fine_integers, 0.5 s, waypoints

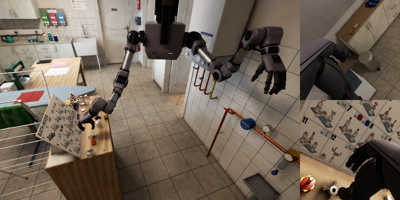R 492 -514 99, -1 -1 -100, 18 -98 1, 45, tips 15 17 124, 23 77 125, 5 77 125, -11 40 66, -27 38 60. L 592 425 530, 0 0 -100, -100 0 0, 96, tips 15 12 123, 26 -105 124, 5 -106 125, -16 -106 122, -40 -102 103. Base. Camera 1186 -86 831, -83 0 -57, -2 100 3
49239,-51365,9898,31175,2849,-221,4546,1532,1670,12410,2320,7698,12542,500,7734,12477,-1128,3976,6564,-2709,3785,5958,59244,42479,52975,-22213,22204,9,9600,1501,1199,12308,2592,-10543,12443,500,-10620,12530,-1612,-10633,12168,-3972,-10202,10318,0,0,0

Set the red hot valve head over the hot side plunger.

54566,-47268,9500,30912,5525,-40,4582,1546,1635,12419,2333,7714,12497,500,7744,12477,-1157,4036,6539,-2741,3793,5892,59251,42478,52982,-22219,22208,-3,9600,1500,1194,12310,2592,-10540,12445,500,-10616,12531,-1612,-10632,12168,-3972,-10201,10319,-6,-12,0
